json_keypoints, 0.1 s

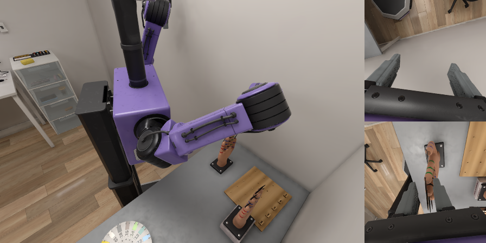R 455 -80 259, -24 9 -97, 41 -89 -18, 32. L 250 500 598, 0 0 -100, 0 100 0, 94. Base. Camera 45 -566 816, 22 72 -66, 96 -28 1
{"right": {"points": [483.6, -90.6, 374.9, 444.7, -57.0, 263.5, 466.0, -103.2, 254.1]}, "left": {"points": [249.6, 499.9, 717.6, 249.7, 556.9, 597.6, 249.6, 442.9, 597.6]}, "base": [0.0, 0.0, 0.000]}

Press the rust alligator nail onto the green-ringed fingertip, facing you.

{"right": {"points": [485.6, -90.7, 399.1, 447.7, -57.0, 287.2, 469.1, -103.3, 278.1]}, "left": {"points": [249.7, 499.8, 717.5, 249.7, 556.8, 597.5, 249.7, 442.8, 597.5]}}
